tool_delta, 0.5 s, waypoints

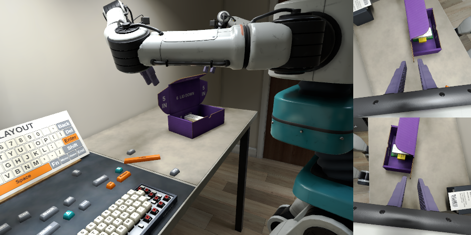R 151 143 1075, -31 89 -33, -71 1 70, 30. L -99 142 828, 34 89 30, 69 -2 -72, 30. Base. Camera 367, -1 33 94, 100 4 0

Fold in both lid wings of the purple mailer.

R500496559497500503500 L499504577500500499500 B500500500
